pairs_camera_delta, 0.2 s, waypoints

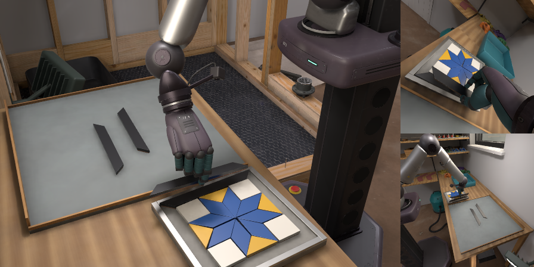R -5 83 905, 0 82 57, 43 51 -74, 10, tips 15 29 124, 15 64 125, 7 44 65, -10 41 59, -22 40 53. Base. Camera 650, 0 -83 -57

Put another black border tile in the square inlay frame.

position x=+45 y=+35 z=-53 rotation rx=+0.1 ry=-1.2 rz=-0.9 grip=-10 thumb thumb_x=+1 thumb_y=+8 thumb_z=-2 index index_x=+2 index_y=-8 index_z=-2 middle middle_x=+0 middle_y=+0 middle_z=+0 ring ring_x=+0 ring_y=+0 ring_z=+0 little little_x=+1 little_y=+0 little_z=+0 | base forward=+0 left=+0 turn_left=+0.0
